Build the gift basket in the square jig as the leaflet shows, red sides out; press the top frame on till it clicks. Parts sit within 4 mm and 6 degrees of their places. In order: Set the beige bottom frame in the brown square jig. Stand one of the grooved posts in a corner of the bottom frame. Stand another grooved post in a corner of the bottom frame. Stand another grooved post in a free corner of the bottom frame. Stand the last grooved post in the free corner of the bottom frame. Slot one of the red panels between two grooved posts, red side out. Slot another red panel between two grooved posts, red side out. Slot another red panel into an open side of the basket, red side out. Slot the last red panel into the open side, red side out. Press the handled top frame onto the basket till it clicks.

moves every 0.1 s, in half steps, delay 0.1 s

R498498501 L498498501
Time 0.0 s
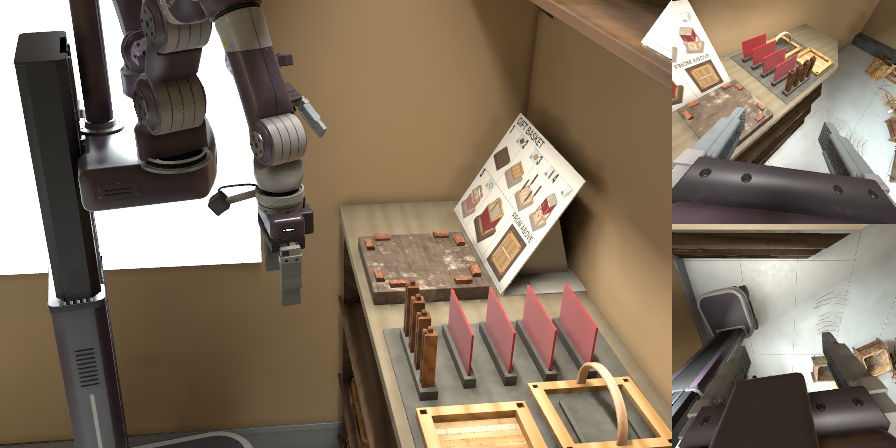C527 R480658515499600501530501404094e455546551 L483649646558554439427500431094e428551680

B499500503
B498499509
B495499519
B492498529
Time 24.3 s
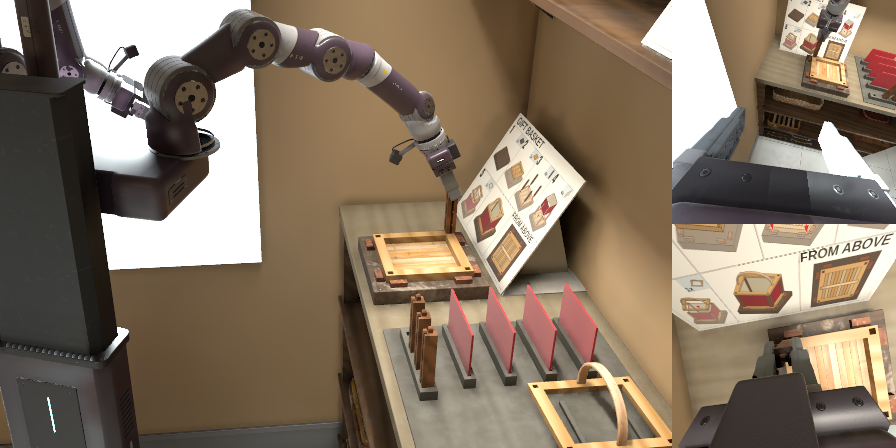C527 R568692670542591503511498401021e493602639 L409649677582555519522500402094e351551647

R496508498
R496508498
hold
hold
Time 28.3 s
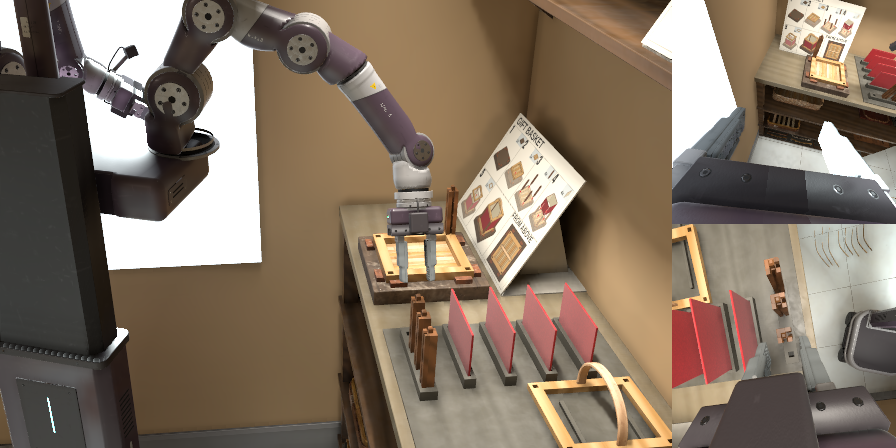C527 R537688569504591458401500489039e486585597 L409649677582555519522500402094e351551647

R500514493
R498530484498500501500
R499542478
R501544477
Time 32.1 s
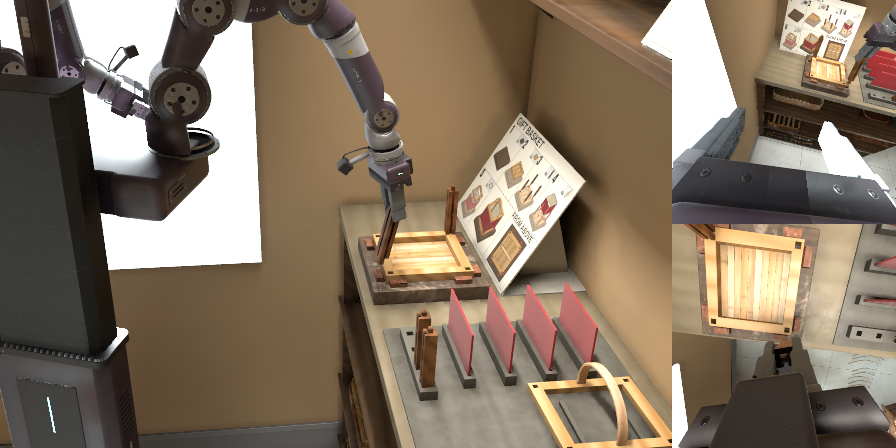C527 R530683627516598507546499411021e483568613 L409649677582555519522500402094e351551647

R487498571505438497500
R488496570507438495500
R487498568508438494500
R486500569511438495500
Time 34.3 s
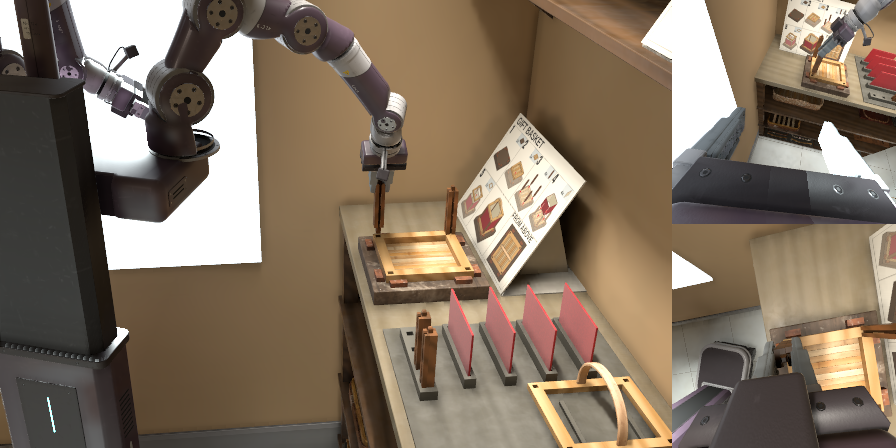C527 R524687667495590543599500511021e482585623 L409649677582555519522500402094e351551648

R499510498
R497510500
R497508500
R497508500
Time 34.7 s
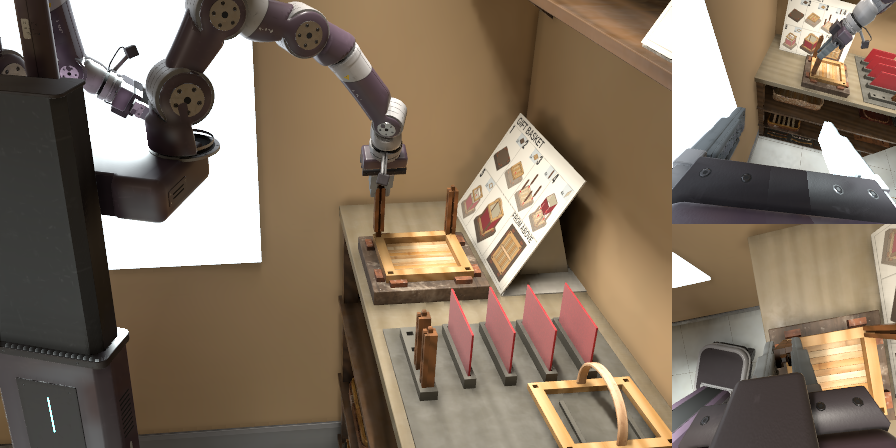C527 R524689667495590543599500511021e483586624 L409649677582555519522500402094e351551648

R499510498
R499510498
R499510498
R497508500
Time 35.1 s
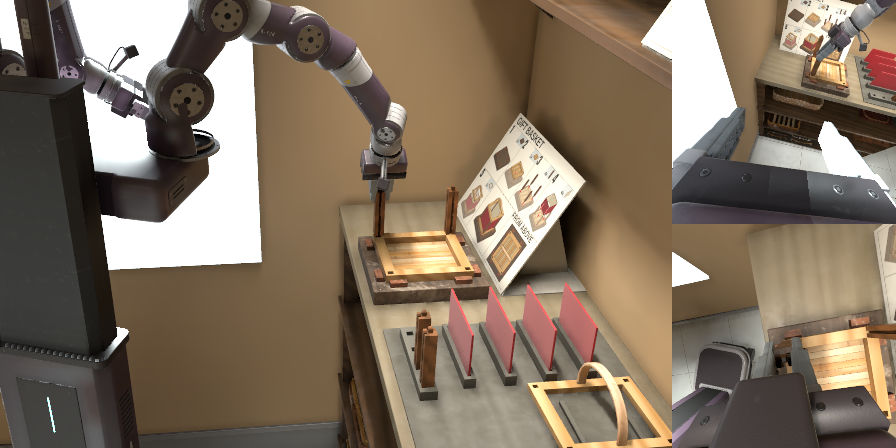C527 R524692667495590543599500511021e483588624 L409649677582555519522500402094e351551648

R497508500
R496510498
R498508497
hold
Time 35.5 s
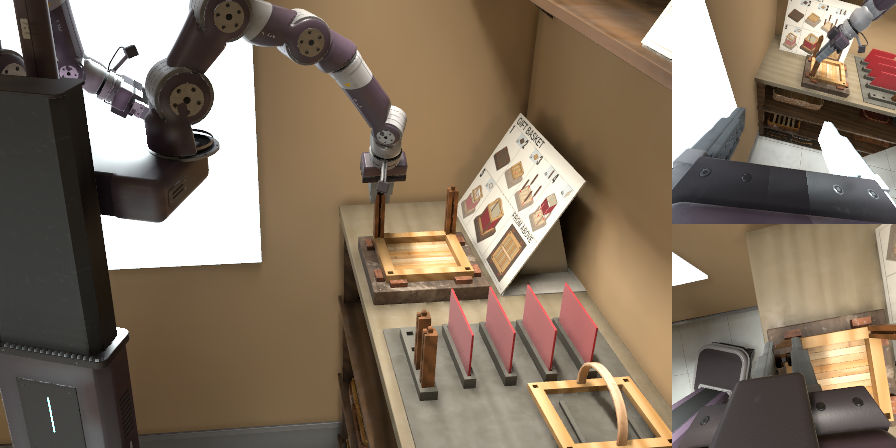C527 R524693667495590543599500511021e484589624 L409649677582555519522500402094e351551648

R497498500
hold
hold
hold
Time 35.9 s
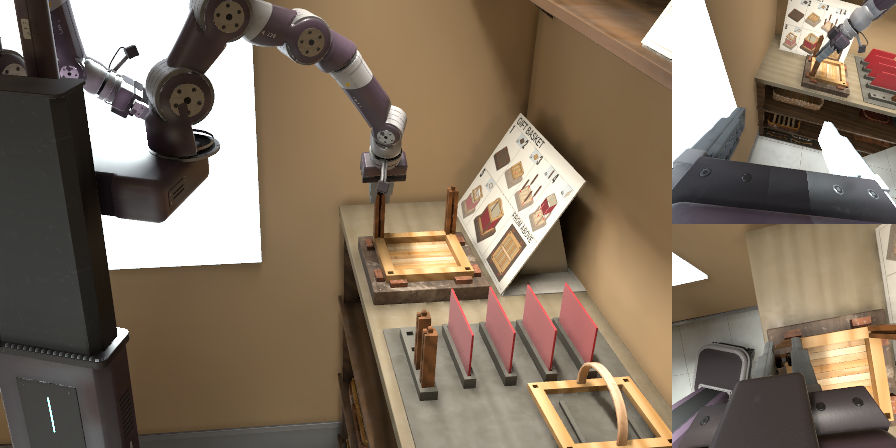C527 R524693667495590542599500511021e484589624 L409649677582555519522500402094e351551648

hold
hold
R499498498500500500518
hold
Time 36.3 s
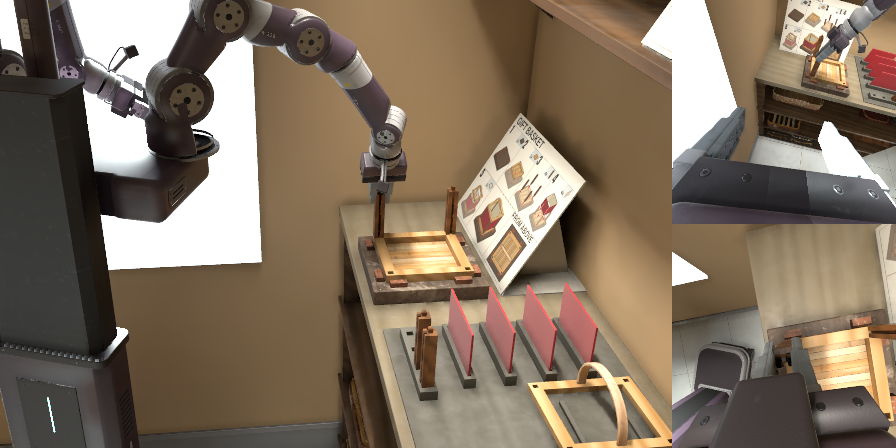C527 R524693667495590543599500511021e484589624 L409649677582555519522500402094e351551648

hold
hold
R497484492
R497462482
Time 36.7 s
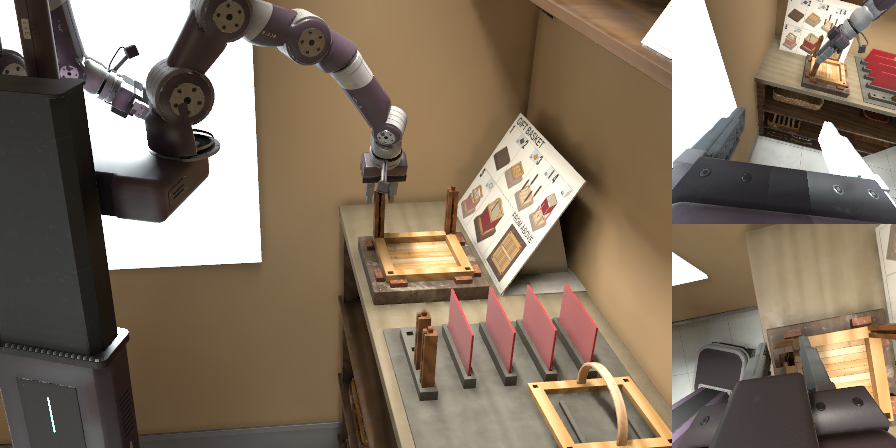C527 R524692667495590543599500511039e483589624 L409649677582555519522500402094e351551648

R502446464500504500500
R505442445500512500500
R509454423497522500500
R510474404497534500500
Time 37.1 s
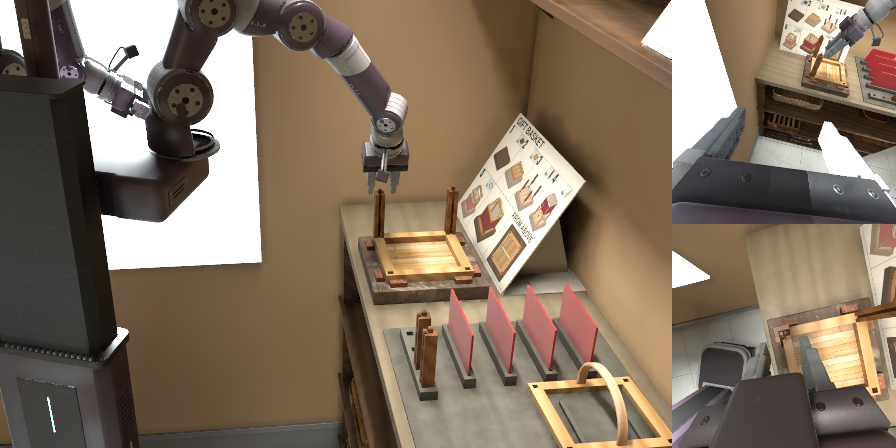C527 R525683659498590543600499505039e481581619 L409649677582555518522500402094e351551648

R512490393497542500500
R511498389497546502500
R513498387496546501500
R512500386496548501500
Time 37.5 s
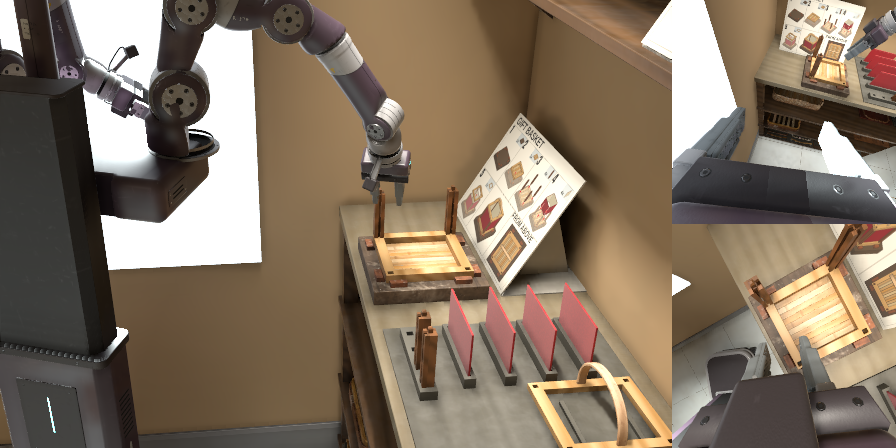C527 R528681637510591540597500476039e477576609 L409649677582555518522500402094e351551648

R512500386496548501500
R510502387495546503500
R510502387495546503500
R510504387497546502500
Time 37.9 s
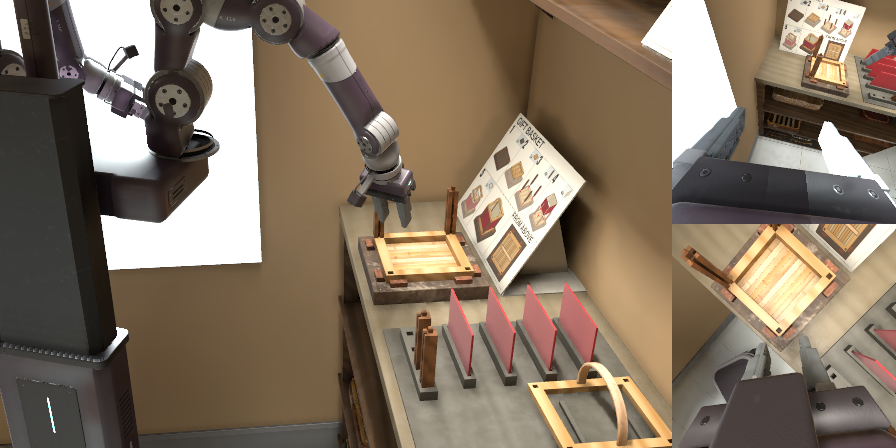C527 R530681614521592533584500446039e475573599 L409649677582555518522500402094e351551648

R512504386496546501500
R509504385495546503500
R509506385495548503500
R510508387497548502500
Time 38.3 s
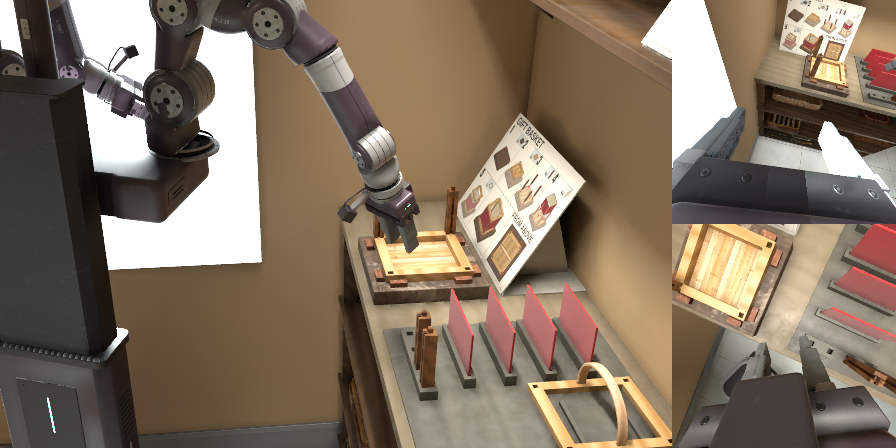C527 R532682591528593523562501422039e475573590 L409649677582555518522500402094e351551648

R510510387497546502500
R510512387497546502500
R508516391497544502500
R507516399497542502500
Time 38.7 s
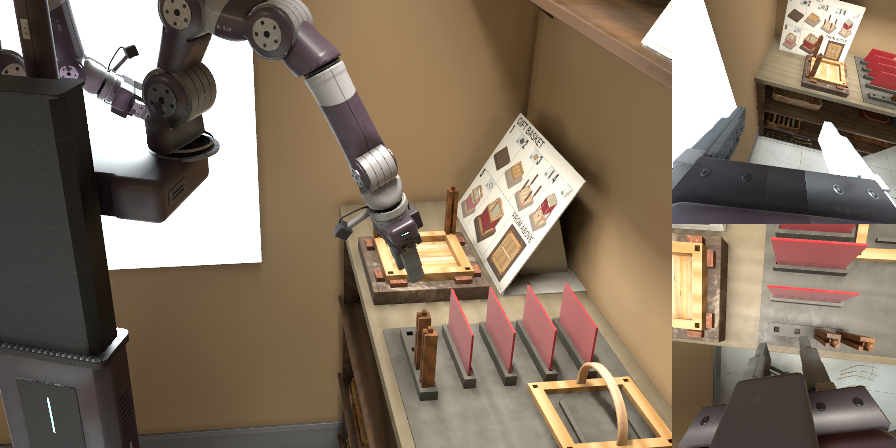C527 R534686565532594511531501405039e477576578 L409649677582555518522500402094e351551648

R505512418497534502500
R503508442498524501500
R501504467498514501500
R498502487
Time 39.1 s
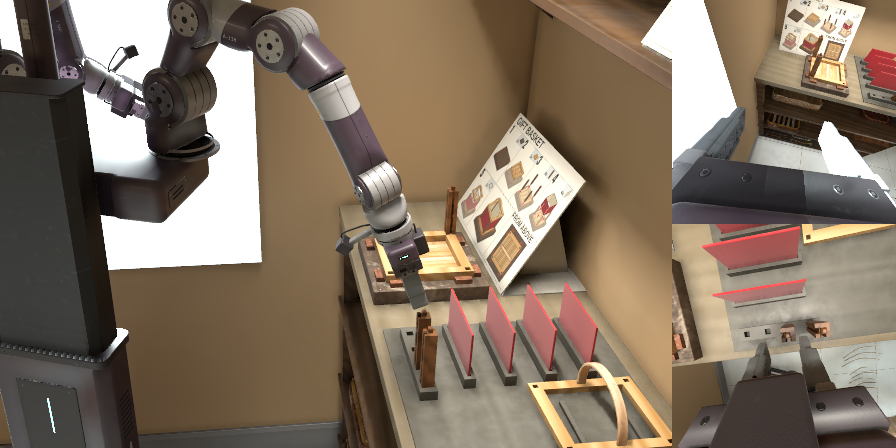C527 R535688553532595505514501401039e479578573 L409649677582555519522500402094e351551648

R499498498499502498500
hold
R498498501
hold
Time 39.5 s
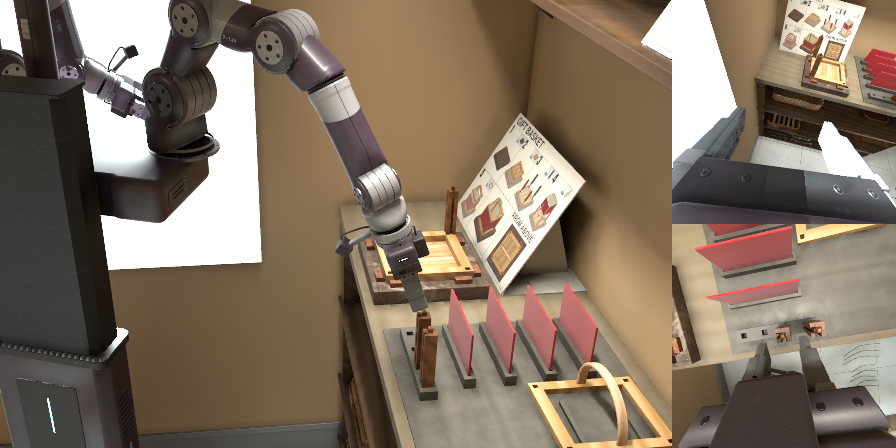C527 R535688552533594504512500401039e479578572 L409649677582555519522500402094e351551648

R501508502
R507524503
R512540503
R517546503500502500500
R515544504
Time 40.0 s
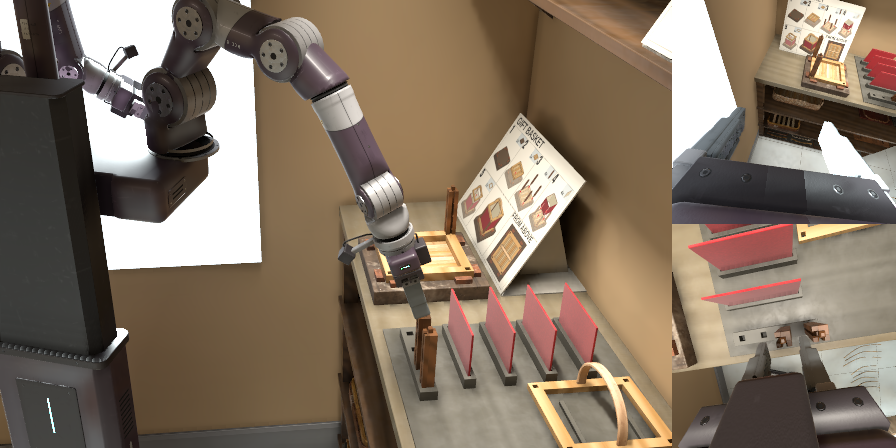C527 R537693552532595504512500401039e482583571 L409649677582555519522500402094e351551648

R510536503
R506522501
R501508502
hold
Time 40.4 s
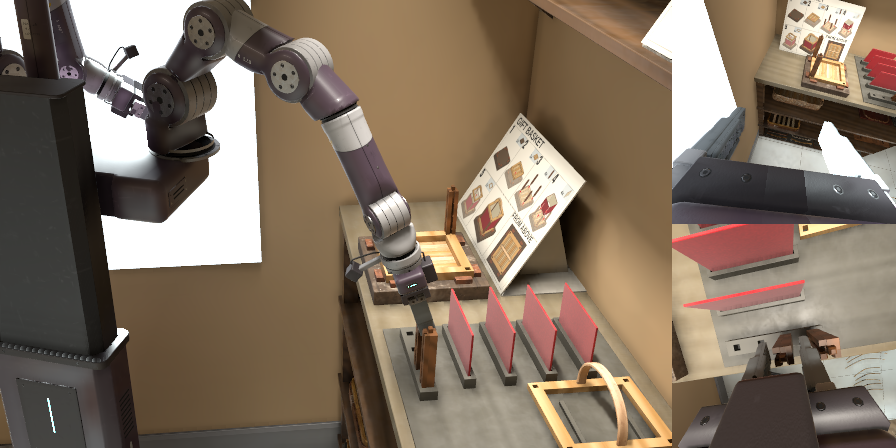C527 R540701553532595504511500401039e485590571 L409649677582555519522500402094e351551648

hold
R498498501500500500461
hold
hold
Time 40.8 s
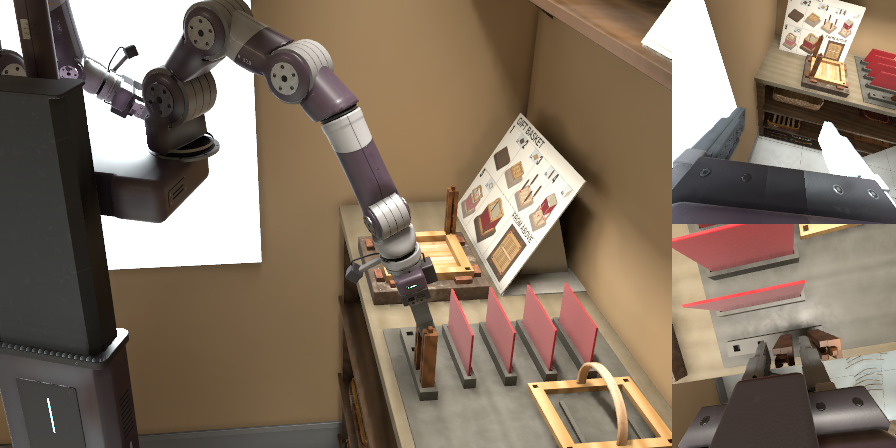C527 R540701553532595504511500401039e485590571 L409649677582555519522500402094e351551648

hold
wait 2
R498478501
R498458501
R497440510499506498500
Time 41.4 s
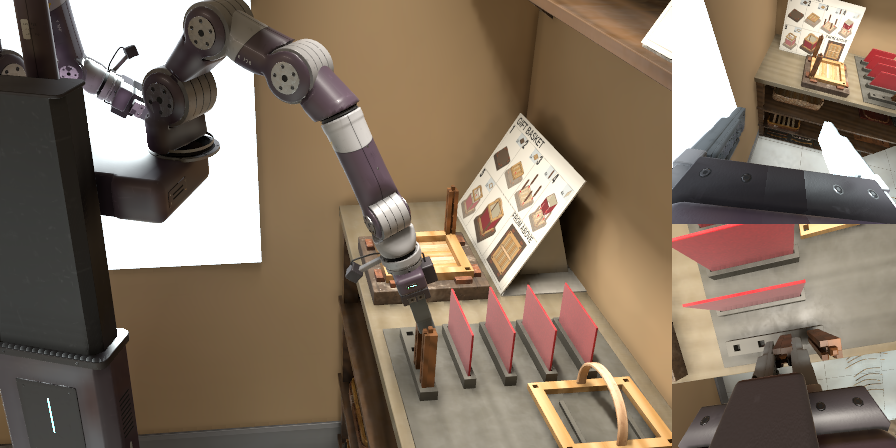C527 R540700553532595504511500401022e485589571 L409649677582555519522500402094e351551648

R496436522499514496500
R494448546500528493500
R492468567500542490500
R490482579500550490500
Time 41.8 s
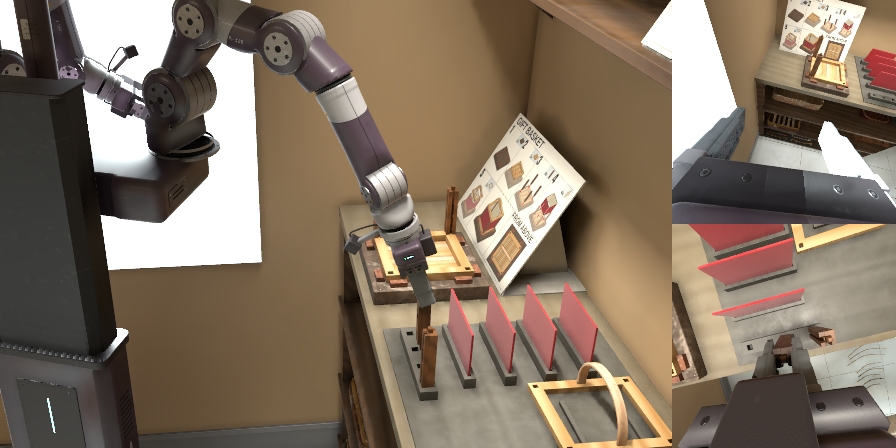C527 R539688559536593498497499400022e481576579 L409649677582555519522501402094e351551648

R490486579500550490500
R487488578500550493500
R487490578499552496500
R485490579499552498500
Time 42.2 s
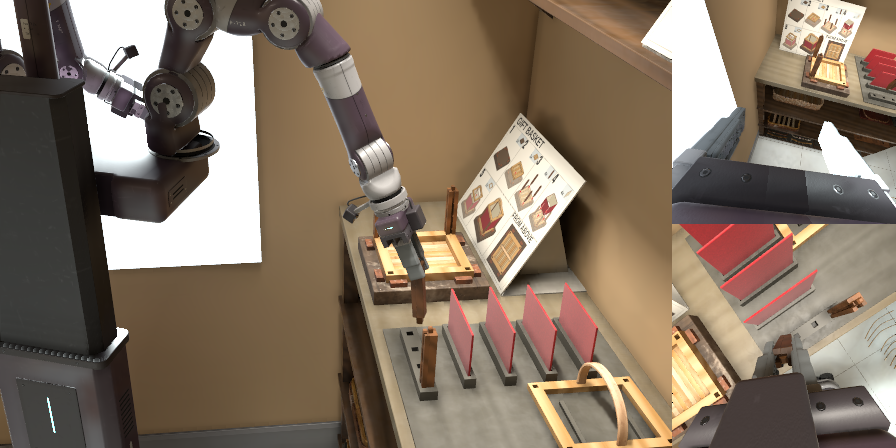C527 R537685575539591483460500408022e484570593 L409649677582555519522500402094e351551648

R484492578500552500500
R483492579500550500500
R483494579501552502500
R481496580503552500500
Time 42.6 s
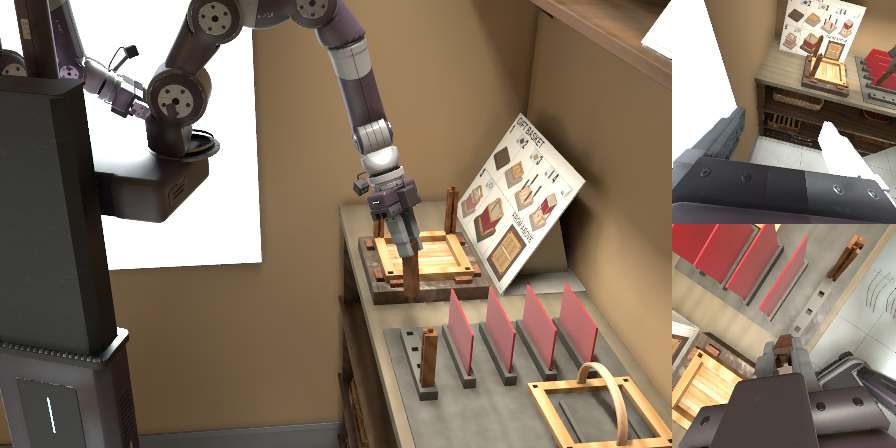C527 R535683589531590470433499426022e489567605 L409649677582555519522500402094e351551648

R481498580504552502500
R482502582507552503500
R482506582510550503500
R481508577511546505500
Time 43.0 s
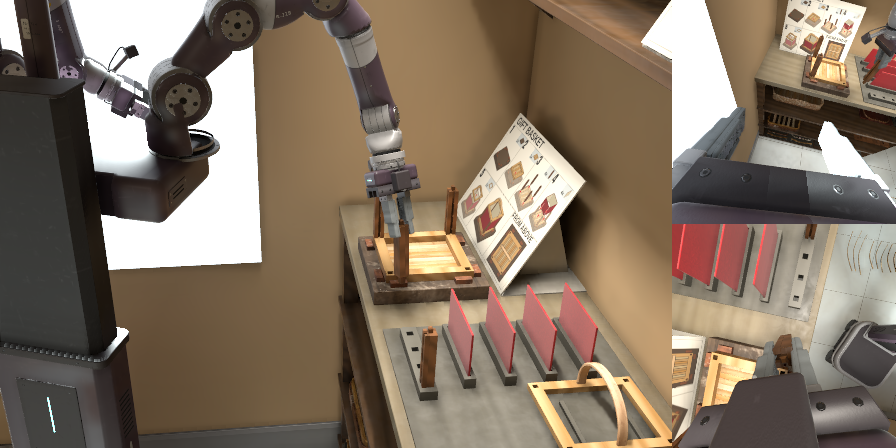C527 R532683606517591463410499456022e492568620 L409649677582555519522500402094e351551648

R483508569512542503500
R489508550510532503500
R493504532507522500500
R498500514504512499500
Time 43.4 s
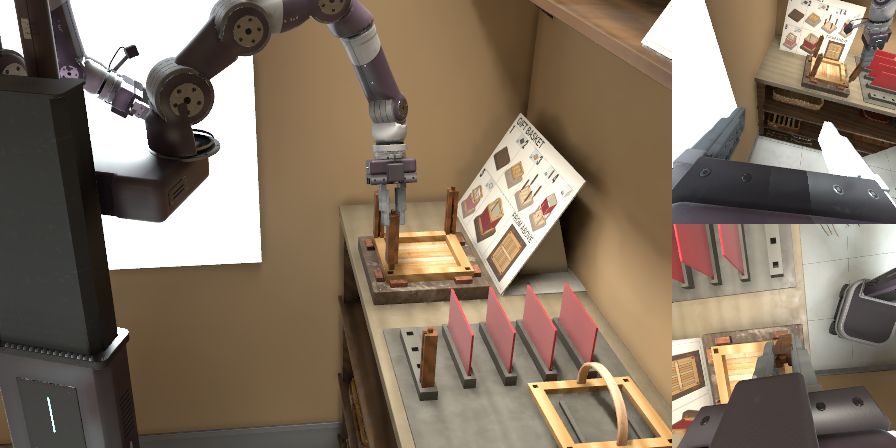C527 R529685621504594465401499484022e493571628 L409649677582555519522500402094e351551648

hold
R499498498
hold
hold
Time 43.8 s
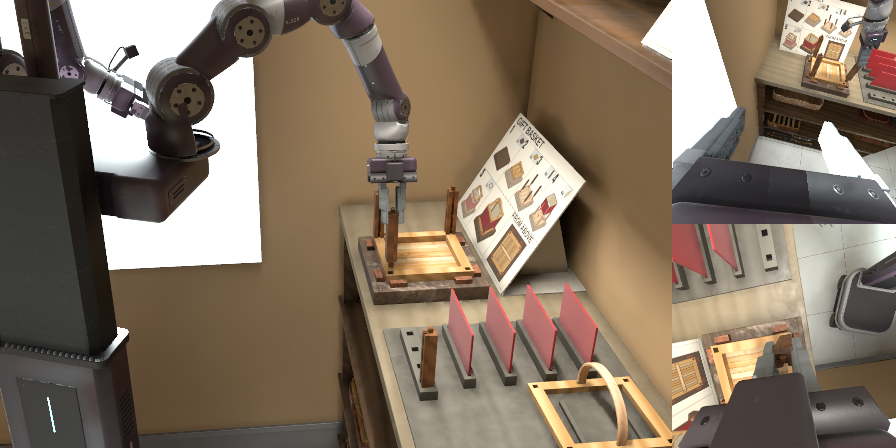C527 R529686623503594467401499489022e493572628 L409649677582555519522500402094e351551648

hold
R498498497
hold
R498496497
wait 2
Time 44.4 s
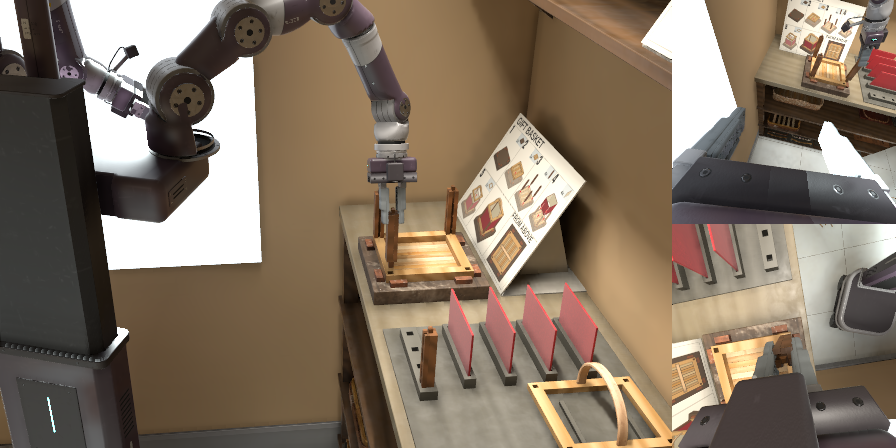C527 R529685622503594467401499489022e493572628 L409649677582555519522500402094e351551648

hold
R499500498
R498506501
R498508501
R498510501
R498510501498500501500
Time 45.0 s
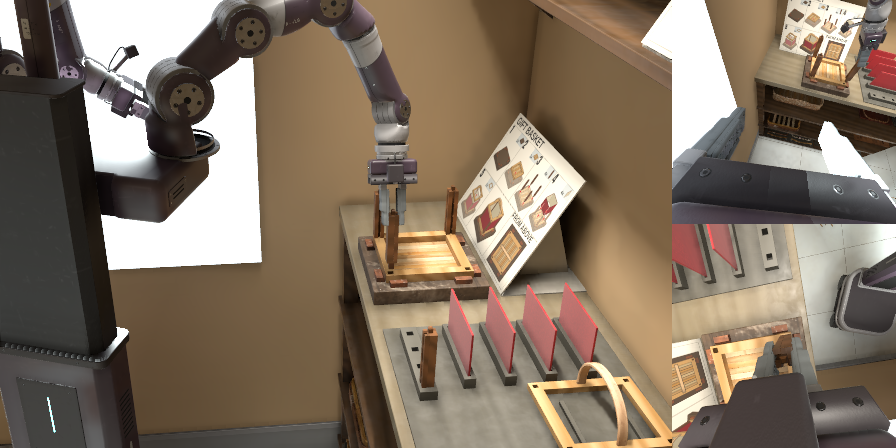C527 R529687623503594467401499489022e494573628 L409649677582555519522500402094e351551648

R497510500
R497508500
R497508500
R497510500
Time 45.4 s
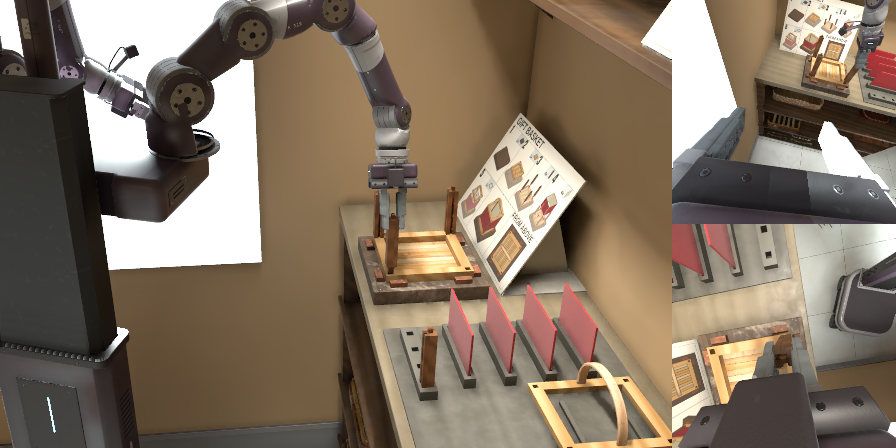C527 R529689623502594466401498489022e495575629 L409649677582555519522500402094e351551648

R497510500
R499510498
R499508498
R496508498
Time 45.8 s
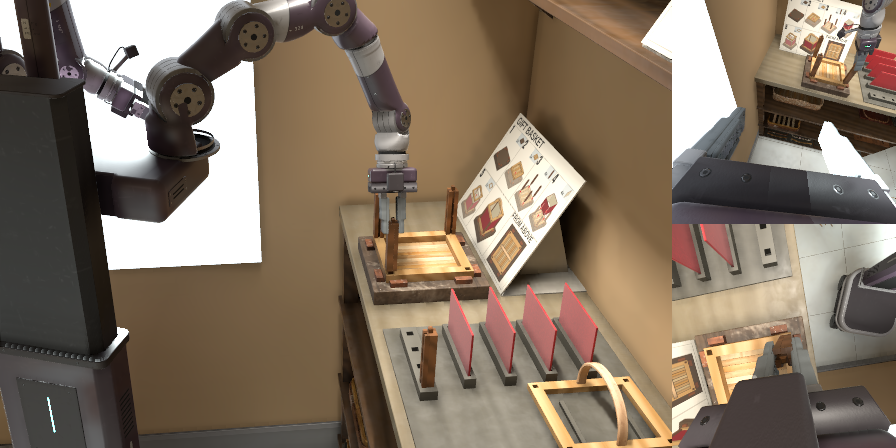C527 R529692623502594466401498489022e495577629 L409649677582555519522500402094e351551648

R496510498
R497510500
R499508498
hold
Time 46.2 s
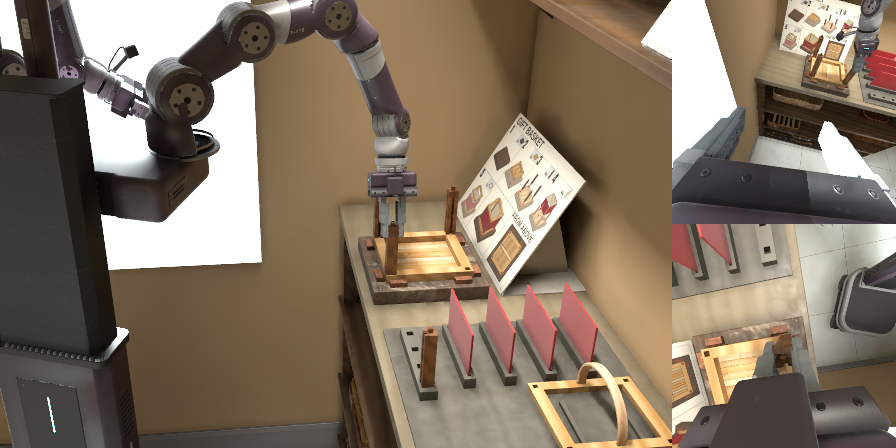C527 R529694623502594466401498489022e496579630 L409649677582555519522500402094e351551648

R499498498
hold
hold
hold
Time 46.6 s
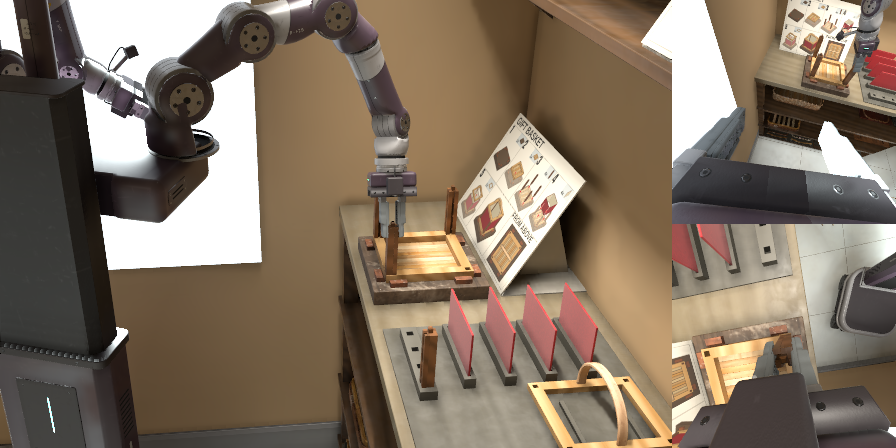C527 R529694623502594466401498489022e496579630 L409649677582555519522500402094e351551648

hold
hold
R497498500500500500518
hold
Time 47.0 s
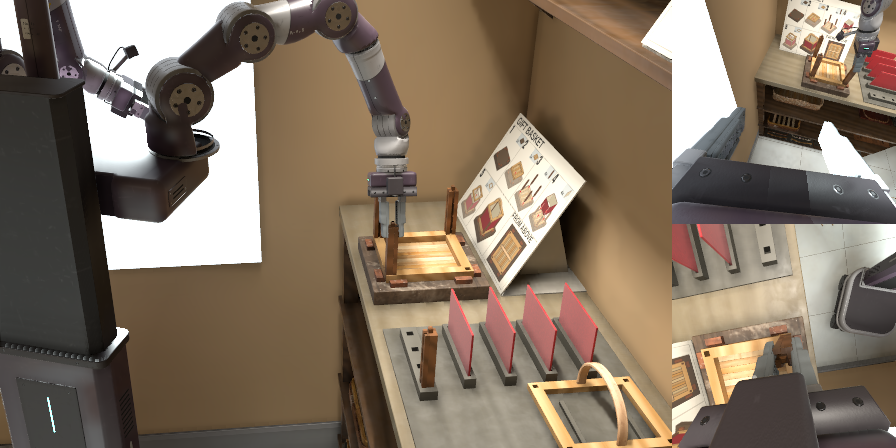C527 R529694623502594466401498489022e496579630 L409649677582555519522500402094e351551648

hold
hold
R497486502
R497462512
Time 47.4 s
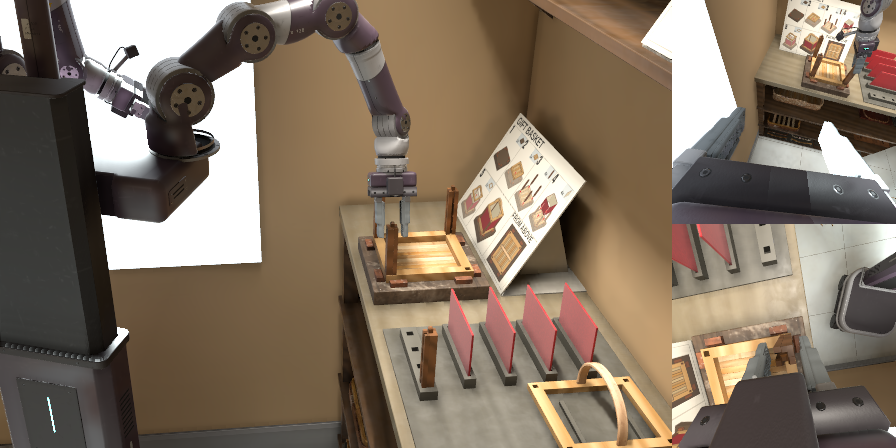C527 R529694623502594466401498489040e496579630 L409649677582555519522500402094e351551648

R498442504502492499500
R500440476504478499500
R503454439506464501500
R507474409507454503500
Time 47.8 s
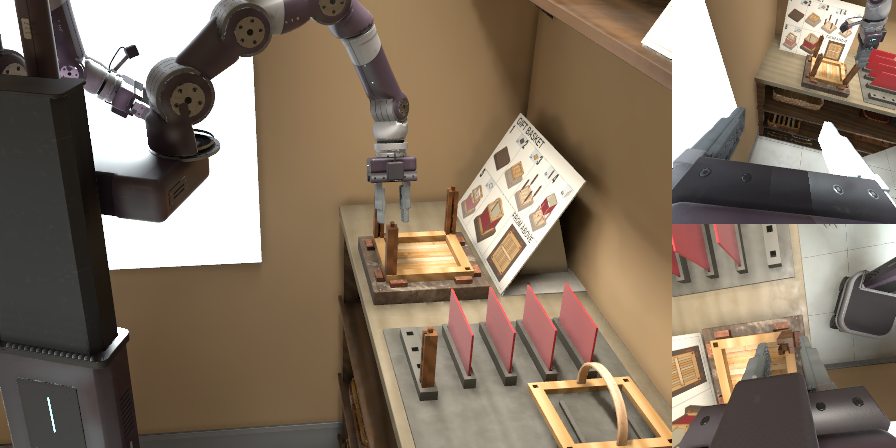C527 R530683621506595468402499479040e492568625 L409649677582555518522500402094e351551648

R509490395504448502500
R507498389501444502500
R507500389500444500500
R507500389499444498500
